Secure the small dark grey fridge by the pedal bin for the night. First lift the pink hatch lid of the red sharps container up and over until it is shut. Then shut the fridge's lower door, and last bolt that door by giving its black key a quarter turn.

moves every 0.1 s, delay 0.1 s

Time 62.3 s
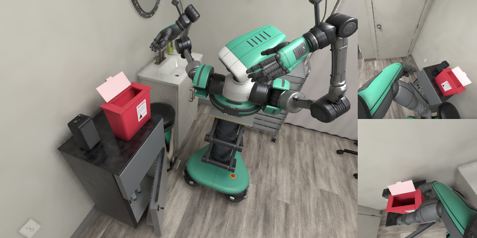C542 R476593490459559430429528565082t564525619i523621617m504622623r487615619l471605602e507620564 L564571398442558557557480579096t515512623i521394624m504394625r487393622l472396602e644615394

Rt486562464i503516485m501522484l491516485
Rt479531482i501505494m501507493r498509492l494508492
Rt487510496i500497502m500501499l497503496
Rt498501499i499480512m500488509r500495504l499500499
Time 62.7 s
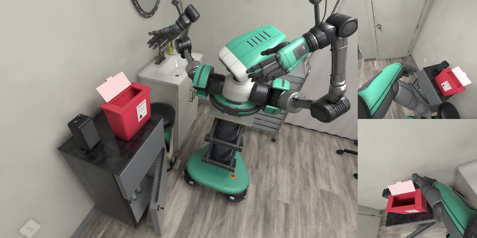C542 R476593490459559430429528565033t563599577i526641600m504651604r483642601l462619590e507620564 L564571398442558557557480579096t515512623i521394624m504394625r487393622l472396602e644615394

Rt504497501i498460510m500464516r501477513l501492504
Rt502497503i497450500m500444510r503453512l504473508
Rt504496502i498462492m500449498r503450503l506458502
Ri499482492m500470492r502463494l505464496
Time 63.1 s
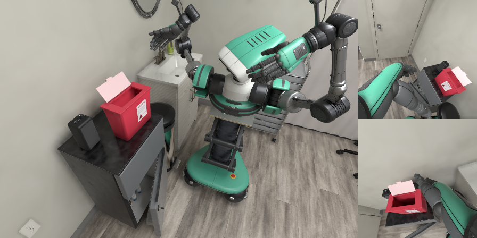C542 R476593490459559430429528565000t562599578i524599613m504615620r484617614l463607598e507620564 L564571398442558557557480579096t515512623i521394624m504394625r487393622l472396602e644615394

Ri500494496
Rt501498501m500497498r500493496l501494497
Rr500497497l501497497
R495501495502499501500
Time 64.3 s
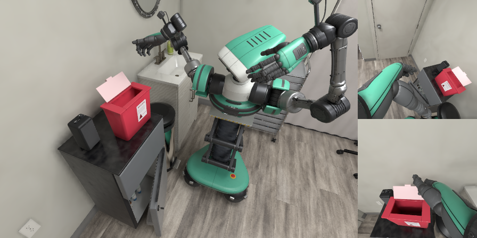C542 R456600473461575447421502561000t564595580i523580605m504585611r486579605l469569591e499610553 L564571398442558557557480579096t515512623i521394624m504394625r487393622l472396602e644615394

R462511481517496503500
R462511487518496503500
R463511493518496503500
R464512500518497501500e496492486
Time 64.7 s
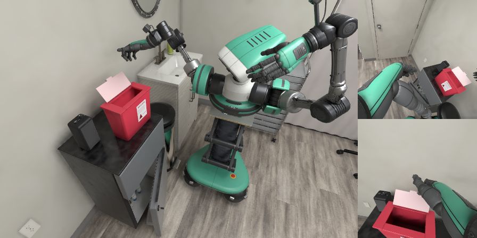C542 R440605465460585465417483554000t564595580i523580605m504585611r486579605l469569591e494604545 L564571398442558557557480579096t515512623i521394624m504394625r487393622l472396602e644615394

R465512506518498500500e497493488
R467511510518498500500e496495490
R468511512518498500500e496496491
R471511510518498501500e493498490
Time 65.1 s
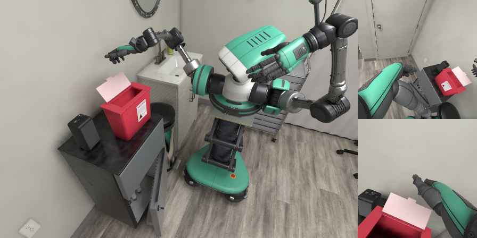C542 R426610467462591488415471544000t564595580i523580605m504585611r486579605l469569591e492601539 L564571398442558557557480579096t515512623i521394624m504394625r487393622l472396602e644615394

R474510505518498501500e487502488
R479508501515499501500e487503487
R485506498511499502500
R492503498506499502500
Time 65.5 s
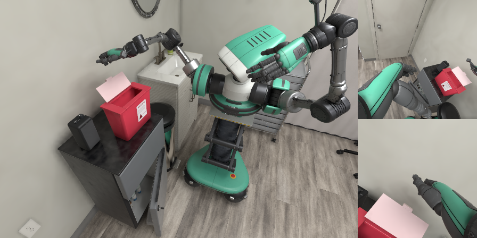C542 R414615471461592511415460533000t564595580i523580605m504585611r486579605l469569591e487601533 L564571398442558557557480579096t515512623i521394624m504394625r487393622l472396602e644615394

hold
R500499501500500500500
hold
hold
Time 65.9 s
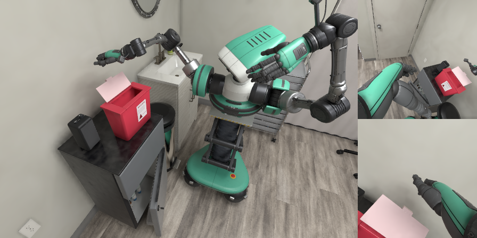C542 R412615470460591514415458531000t564595580i523580605m504585611r486579605l469569591e487601532 L564571398442558557557480579096t515512623i521394624m504394625r487393622l472396602e644615394

R496506501
R491515503
R485526506
R481533509
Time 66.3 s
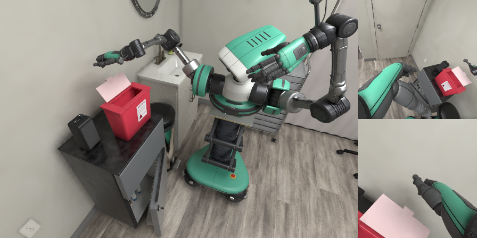C542 R410619471460591514415458531000t564595580i523580605m504585611r486579605l469569591e485603534 L564571398442558557557480579096t515512623i521394624m504394625r487393622l472396602e644615394

R484536507
R492536504
R503532499e497505503
R512526495
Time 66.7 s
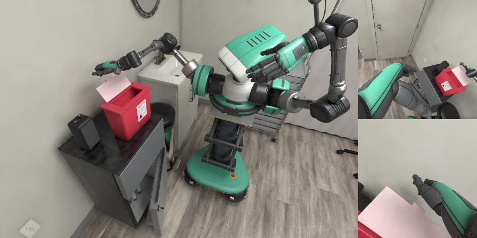C542 R404632474460591514415458531000t564595580i523580605m504585611r486579605l469569591e483608536 L564571398442558557557480579096t515512623i521394624m504394625r487393622l472396602e644615394

R517515492
R521504489
R522494488
R523487488
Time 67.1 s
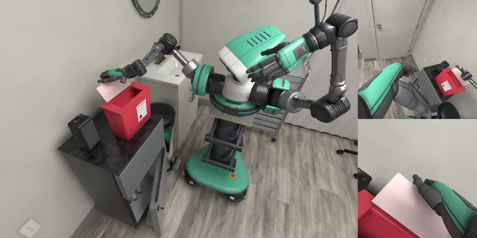C542 R410639470460590514415457531000t564595580i523580605m504585611r486579605l469569591e482608536 L564571398442558557557480579096t515512623i521394624m504394625r487393622l472396602e644615394

R525487488
R527490487e504490492
R528495486e504490491
R528501486e502492490
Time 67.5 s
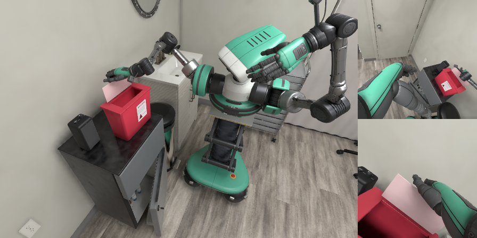C542 R421635465460591514415457531000t564595580i523580605m504585611r486579605l469569591e483605534 L564571398442558557557480579096t515512623i521394624m504394625r487393622l472396602e644615394

R526508486
R525513487
R523516489
R521519490
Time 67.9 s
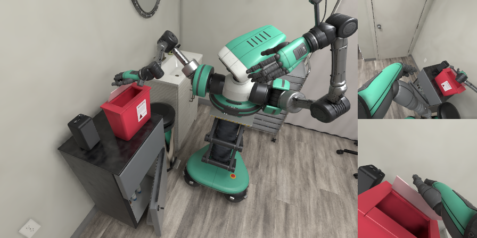C542 R432637459460590514415457531000t564595580i523580605m504585611r486579605l469569591e483602530 L564571398442558557557480579096t515512623i521394624m504394625r487393622l472396602e644615394

R517520491
R513520493
R509519495
R506518498
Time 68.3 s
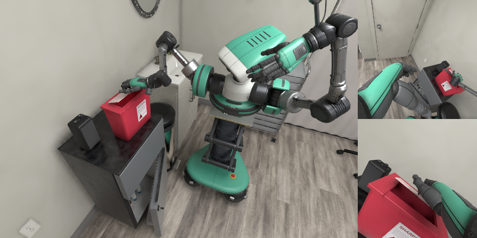C542 R439646455460590514415457531000t564595580i523580605m504585611r486579605l469569591e482602525 L564571398442558557557480579096t515512623i521394624m504394625r487393622l472396602e644615394

R504515499
R502513500e499499496
R501513500m500498500e499499496
R500516500m500496501e497502496
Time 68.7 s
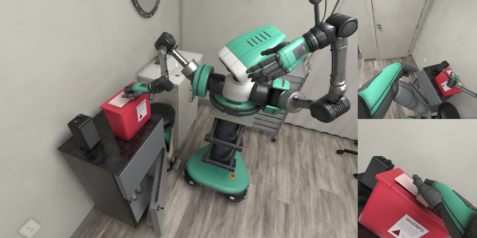C542 R441651454459590514415457531000t564595580i523580605m505587610r486579605l469569591e480602523 L564571398442558557557480579096t515512623i521394624m504394625r487393622l472396602e644615394

R499516500e496505498
R499513500500500497500m500493503r500498501
Rm500491503r501497501
R498513501m500490503r501496502
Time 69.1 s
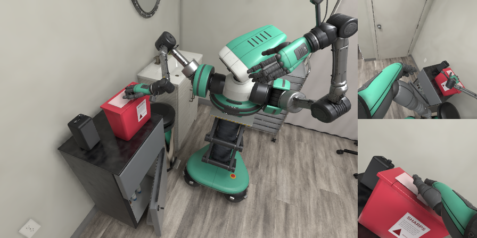C542 R442652454457589515416455530000t564595580i523581605m505590609r486581605l469569591e480602522 L565571398442558557557480579096t515512623i521394624m504394625r487393622l472396602e644615394

Rm500489503
Rm500488503r500495501
Ri500499500m500487503r500495501e500500500
Rm500486503e506493499
Rm500486503r500495501e510489497
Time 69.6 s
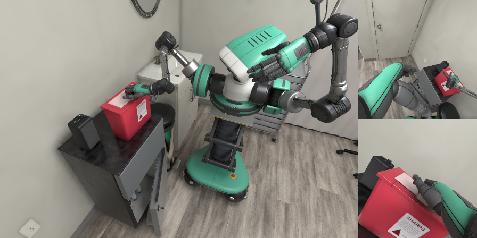C542 R441652454457589515416454530000t564595580i523581605m505589610r487580606l469569591e481601522 L565571398442558557557480579096t515512623i521394624m504394625r487393622l472396602e644615394

R499510500m500485503e511490498
R499500500e509494503
R499486500498500496500m500485502r500496500e507497508
R501469497496499497500m500487500r500501499e508497511
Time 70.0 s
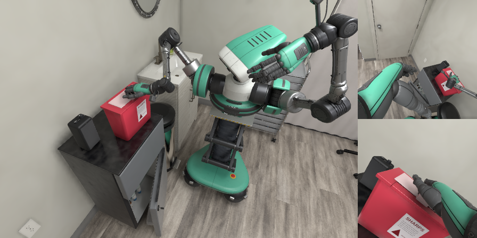C542 R442651454458589516416455530000t564595580i523580605m505585612r487576607l469569591e486596521 L565571398442558557557480579096t515512623i521394624m504394625r487393622l472396602e644615394

R507455493494497500500m500498499r500503499
R517454487490492502500m500507498e506501515 L502499501
R524461481487488502500m500509499e495511516
R526471479486486501500m500508499e491514514
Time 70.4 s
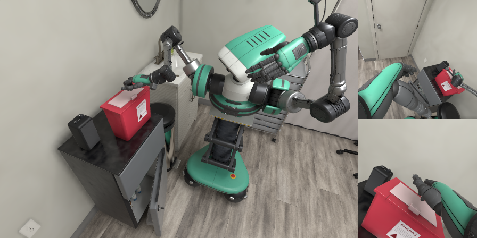C542 R445636451458591506414458529000t564595580i523580605m505576612r487578606l469569591e489595526 L564571398442558557557480579096t515512623i521394624m504394625r487393622l472396602e644615394

R526479478487485500500
R528488478489483498500
R530497477491482496500
R529506477493482494500
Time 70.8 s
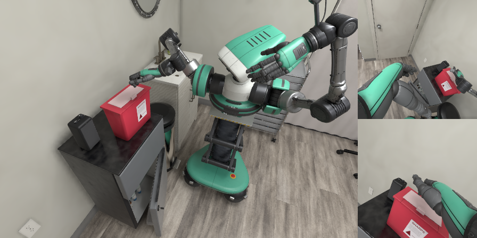C542 R456627441459589480409462516000t564595580i523580605m505584611r487578606l469569591e486600531 L564571398442558557557480579096t515512623i521394624m504394625r487393622l472396602e644615394

R528514478495482493500
R526522479497482491500
R526527480499482489500
R526531481500483488500
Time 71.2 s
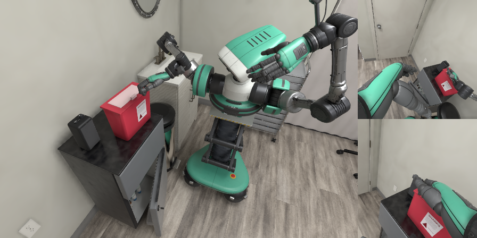C542 R468632431475590465404472495000t564595580i523580605m505584611r487578606l469569591e481606531 L564571398442558557557480579096t515512623i521394624m504394625r487393622l472396602e644615394

R526533483500484487500
R526535485501485486500
R527535488501485485500
R527535490501486484500
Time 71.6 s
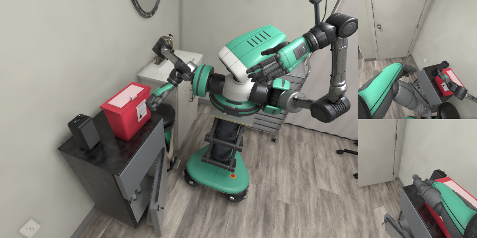C542 R482648422504593463405492469000t564595580i523580605m505584611r487578606l469569591e473615528 L564571398442558557557480579096t515512623i521394624m504394625r487393622l472396602e644615394

R528534491500487484500
R529533492500488484500
R529532494500489483500
R530531496500490482500
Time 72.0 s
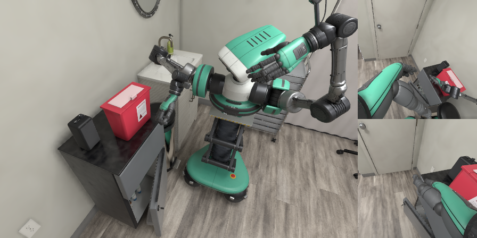C542 R493660419528590466412510454000t564595580i523580605m505584611r487578606l469569591e469622526 L564571398442558557557480579096t515512623i521394624m504394625r487393622l472396602e644615394

R530528497500490482500
R530525498499491482500
R530523499499492481500
R529522499499494480500
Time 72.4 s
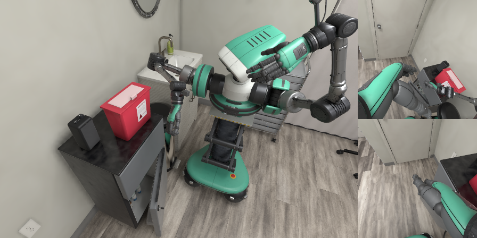C542 R506672418554579472425531442000t564595580i523580605m505584611r487578606l469569591e465633524 L564571398442558557557480579096t515512623i521394624m504394625r487393622l472396602e644615394

R528519499498495480500
R528516499498495480500
R527513500497496481500
R524511499497498481500
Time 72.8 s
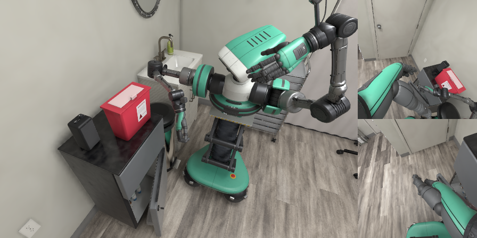C542 R519680417577559476442549435000t564595580i523580605m505584611r487578606l469569591e463644524 L564571398442558557557480579096t515512623i521394624m504394625r487393622l472396602e644615394

R523509499497499480500e500521502
R520508498497500480500e501517502
R518506497497502480500e502523502
R516505496497503480500e503529504
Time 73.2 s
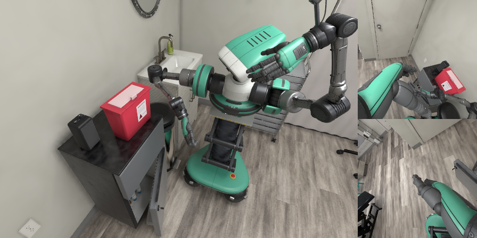C542 R530683417592531476461561431000t564595580i523580605m505584611r487578606l469569591e463655525 L564571398442558557557480579096t515512623i521394624m504394625r487393622l472396602e644615394

R514503496496504480500e506532505
R511502495496505481500e508532505
R508503494497506481500e509531505
R505503493497507481500e511531506
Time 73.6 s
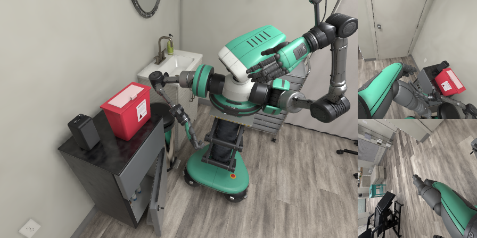C542 R535684415595506470474566430000t564595580i523580605m505584611r487578606l469569591e465665526 L564571398442558557557480579096t515512623i521394624m504394625r487393622l472396602e644615394

R502504492497509482500e513530507
R499505492498510483500
R497505491498511483500
R495507491498511483500
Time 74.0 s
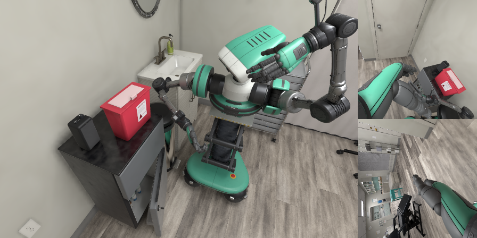C542 R536685411589480459483568429000t564595580i523580605m505584611r487578606l469569591e470678529 L564571398442558557557480579096t515512623i521394624m504394625r487393622l472396602e644615394

R492509491498512484500
R490511490499514485500
R489513490500515486500
R487516490500515486500
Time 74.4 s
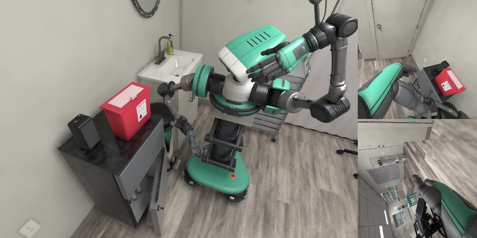C542 R532688406571457444487570430000t564595580i523580605m505584611r487578606l469569591e478690531 L564571398442558557557480579096t515512623i521394624m504394625r487393622l472396602e644615394

R485518491501515487500e502504496
R483522492502516487500e496500493
R482525492502517489500e500504493
R483527492503517489500e510515496
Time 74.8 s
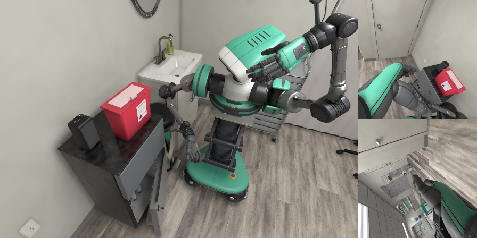C542 R526694402551447432486573433000t564595580i523580605m505584611r487578606l469569591e479692530 L564571398442558557557480579096t515512623i521394624m504394625r487393622l472396602e644615394

R483528492503517490500e516519497
R484532493504517490500e519521497
R484532494505518491500e521522496
R484534494506518492500e523522495
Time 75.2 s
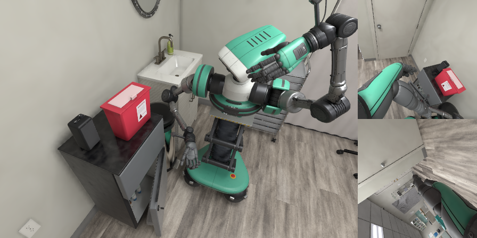C542 R517706398524444421481577439000t564595580i523580605m505584611r487578606l469569591e485699528 L564571398442558557557480579096t515512623i521394624m504394625r487393622l472396602e644615394

R485537494506518492500e524522493
R486537493507518493500e526521491
R487538494508518494500e527521488
R488538493508518495500e527520486
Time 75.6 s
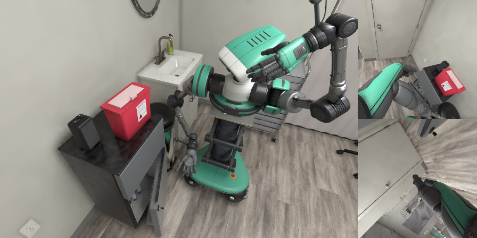C542 R510721395496450414476584452000t564595580i523580605m505584611r487578606l469569591e495708525 L564571398442558557557480579096t515512623i521394624m504394625r487393622l472396602e644615394

R489539493508518495500
R489538491509518496500
R489536490510518497500
R490533488510518498500
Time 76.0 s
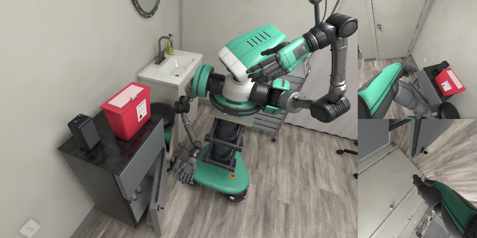C542 R503740392467462413471591471000t564595580i523580605m505584611r487578606l469569591e510718516 L564571398442558557557480579096t515512623i521394624m504394625r487393622l472396602e644615394

R489530487510518499500
R489527484510518499500e520508461
R489522482510518500500e509503454
R487515480510517501500e507499451
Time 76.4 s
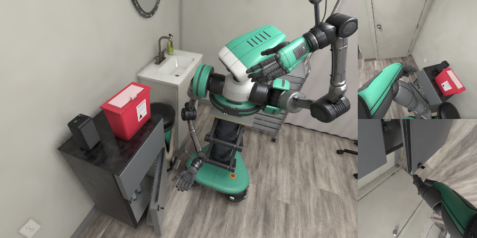C542 R498752387448473419467594490000t564595580i523580605m505584611r487578606l469569591e518722505 L564571398442558557557480579096t515512623i521394624m504394625r487393622l472396602e644615394

R487509481509516501500e512497455
R490505484507513501500e513496463
R494502489505509501500
R496500494503504500500
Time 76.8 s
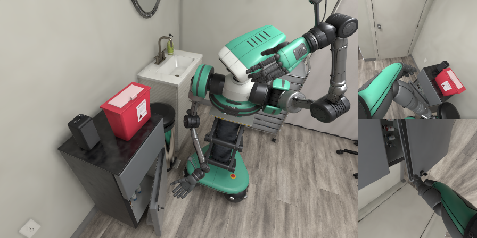C542 R492757379430481431465593510000t564595580i523580605m505584611r487578606l469569591e523720484 L564571398442558557557480579096t515512623i521394624m504394625r487393622l472396602e644615394

hold
hold
hold
Rt501500501i500501501
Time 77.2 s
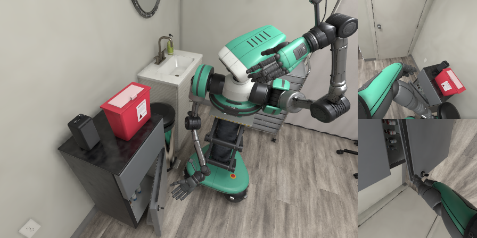C542 R491757378428483432466593513000t564595580i523580605m505584611r487578606l469569591e523720483 L564571398442558557557480579096t515512623i521394624m504394625r487393622l472396602e644615394

Rt509488508i500504508m500502502r500498500
Rt510458527i500513517m500507507r500488496l501494498
Rt490428541i500523517m501515512r502471482l504483492
Rt450411535i500520510m501516510r503467469l507474479
Rt443431518i500509502m501514506r504477467l508476476
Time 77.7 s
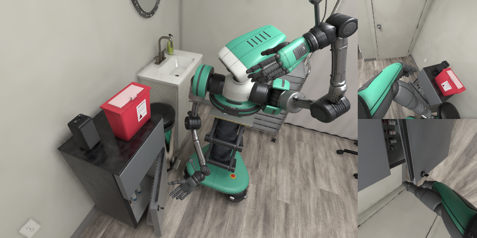C542 R491757378428483432466593512040t569544614i523601624m505596621r487557595l472557586e523720483 L564571398442558557557480579096t515512623i521394624m504394625r487393622l472396602e644615394

Rt462460502i500502500l506488481
Rt487483497r500497491l505498490
Rt493494498m500501501r500499497l502500494
Rl502500496
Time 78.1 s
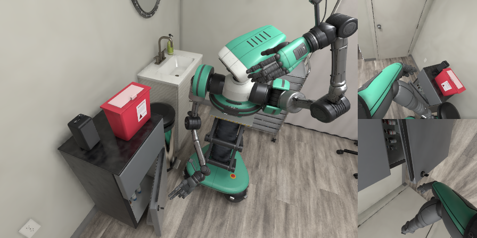C542 R491757378428483432466593512096t521490624i523606624m506606625r490541568l477539564e523720483 L564571398442558557557480579096t515512623i521394624m504394625r487393622l472396602e644615394

R500501500 L500501500
R501506501e500506500 L499506499e498507497
R501514501e499515501 L499513497e495515494
R501522501501500500500e498525501 L498521496501500499500e493523492
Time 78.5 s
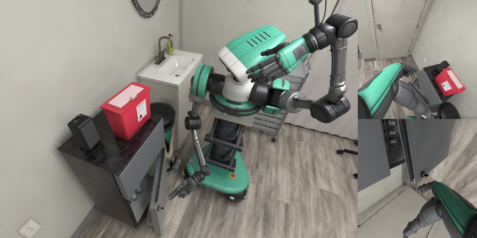C542 R491758379428483432466593512096t515487623i523606624m506606626r490540566l479539560e523721483 L564572398442558557557480579096t515512623i521394624m504394625r487393622l472396602e644616393

R499527500e498529501 L498525496e494527491
R499530500e499530500 L499530498e496531489
R500526500500500500500e498529501 L500526500e496529490
R501523501e498529501 L501523500e496526491
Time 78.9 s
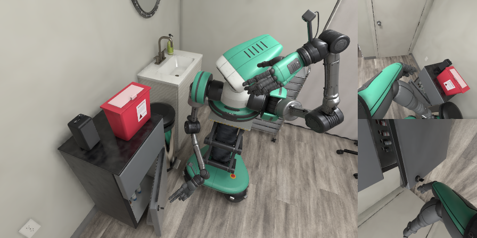C542 R491772379428484432466593514096t515488623i523606624m506606626r490540566l479539560e523735483 L563585396442558557557479579096t515512623i521394624m504394625r487393622l472396602e641630388

R500521501e496528501 L500521501e495524492
R500521500e492528500 L500521500e494524492
R500520499e488528499 L500519500501500500500e493523493
R500520500e489529499 L500520501e493523493
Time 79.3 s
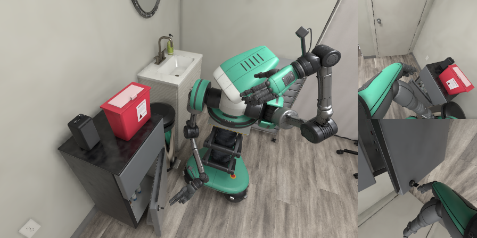C542 R492780379428484432466593514096t515488623i523606624m506606626r490540566l479539560e521744484 L563593396442558557557479579096t515512623i521394624m504394625r487393622l472396602e639638386

R500520500e492529500 L500521502e494523492
R500519500e495529500 L501519503e494522493
R499516500e493528500 L502517503499500500500e493520494
R499512499e486527498 L502513504e492517496
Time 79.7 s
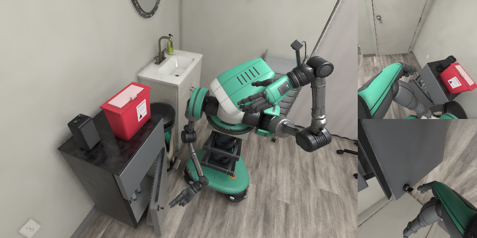C542 R492789379428484432466593514096t515488623i523606624m506606626r490540566l479539560e517756484 L563601396442558558557478579096t515512623i521394624m504394625r487393622l472396602e637648382

R500505499499500500500e485521497 L502506505499500501500e493510499
R500499499e491510498 L502500506
R500496499499500501500
hold
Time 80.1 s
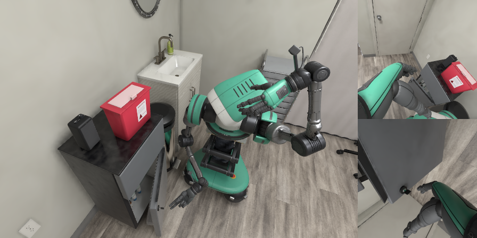C542 R491791378428483432466593513096t515488623i523606624m506606626r490540566l479539560e513764483 L564605397442558557557480580096t515512623i521394624m504394625r487393622l472396602e634652382

hold
L499502497
R497498500502500499500t500503501i500497501m500497500
R491489500505500499500
